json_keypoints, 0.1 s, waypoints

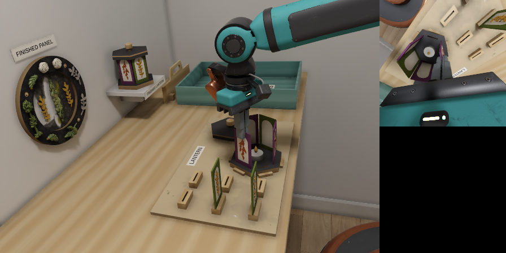R 474 -131 120, 0 0 -100, 75 66 0, 2. Camera 544 559 512, 7 -88 -46, -99 -2 -11
{"arm": {"points": [474.4, -130.5, 239.8, 465.6, -137.8, 119.8, 482.0, -123.4, 119.7]}}

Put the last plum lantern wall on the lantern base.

{"arm": {"points": [474.0, -131.3, 241.6, 466.1, -138.1, 121.6, 481.0, -124.7, 121.5]}}
